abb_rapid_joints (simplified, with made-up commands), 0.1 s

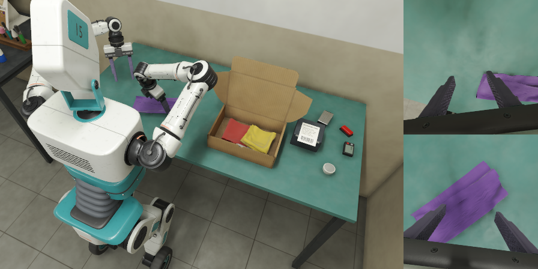R joints 115 10 -112 104 -88 68 -65, 456 0 57, 31 0 -95, -37 -92 -12, 110. L joints 106 36 -107 70 120 -95 -110, 508 227 97, -23 -16 -96, 61 -79 -2, 70. Torso joints 257. Base. Camera -360 -579 1018, 58 25 -77, 40 -91 1
T_ROB_R: MoveAbsJ [115.1,10.4,-112.1,104.1,-87.9,68.2,-65.3], v10, fine, tool0;
T_ROB_R: g_MoveTo 109.8;
T_ROB_L: MoveAbsJ [106.5,36.0,-106.9,69.8,119.8,-95.0,-110.4], v10, fine, tool0;
T_ROB_L: g_MoveTo 70.5;
Set_torso [257.1];
Set_base [0.0,0.0,0.0];

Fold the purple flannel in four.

T_ROB_R: MoveAbsJ [115.2,10.3,-112.4,106.4,-91.4,66.6,-70.3], v100, fine, tool0;
T_ROB_L: MoveAbsJ [104.8,33.9,-105.6,64.9,119.8,-99.4,-120.6], v200, fine, tool0;
Set_base [-0.1,0.0,0.0];
